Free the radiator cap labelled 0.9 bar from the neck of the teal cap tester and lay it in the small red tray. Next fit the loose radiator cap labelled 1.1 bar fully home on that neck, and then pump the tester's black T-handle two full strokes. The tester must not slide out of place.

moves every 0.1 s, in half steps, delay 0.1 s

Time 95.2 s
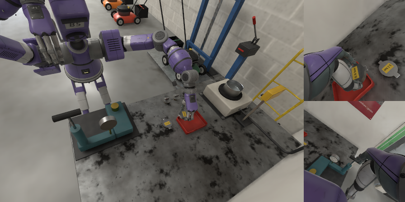C549 R423577368498600506545506411096t515488623i521606624m504606625r487607622e354569364 L568666370500600501470499595048t516485624i524422625m506423625r490457556e523603456

L568532493498480499500
L543534496501486498500
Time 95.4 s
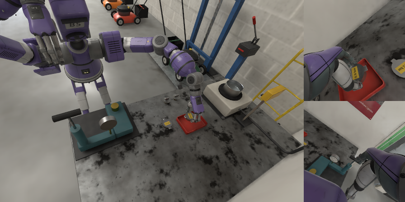C549 R423577368498600506545506411096t515488623i521606624m504606625r487607622e354569364 L578669369499600500461500592048t516485624i524422625m506423625r490457556e523608447

L518530497501492498500
L504516498
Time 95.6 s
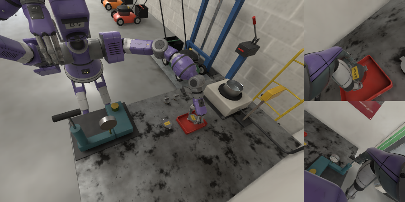C549 R423577368497600506545506411096t515488623i521606624m504606625r487607622e354569364 L580673369499600501458499591048t516485624i524422625m506423625r490457556e523610445

hold
hold
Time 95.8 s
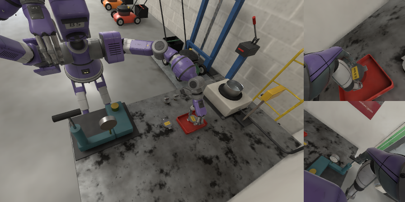C549 R423577368498600506545506411096t515488623i521606624m504606625r487607622e354569364 L580673369500600501458499591048t516485624i524422625m506423625r490457556e523611445

L499514502t503453483i498524494m499523492
L498528503
